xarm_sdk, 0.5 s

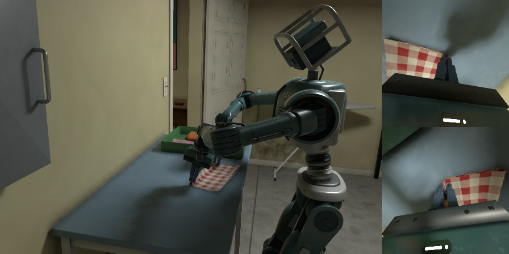R 401 -121 17, 11 -1 -99, -97 20 -11, 10. L 458 128 32, 25 -2 -97, 96 -10 25, 4. Base. Camera 188 1324 561, 22 -94 -25, -97 -23 2
right.set_servo_cartesian([400.8, -120.6, 16.8, -173.7, 0.5, -101.6])
right.set_gripper_position(76)
left.set_servo_cartesian([458.5, 128.1, 32.0, 165.7, 0.0, 84.2])
left.set_gripper_position(29)
base.move(0.0, 0.0, 0.0)

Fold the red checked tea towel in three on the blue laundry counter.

right.set_servo_cartesian([393.4, -119.9, 12.6, -167.3, 0.5, -101.7])
right.set_gripper_position(54)
left.set_servo_cartesian([458.9, 127.9, 31.6, 165.7, 0.0, 84.2])
left.set_gripper_position(49)
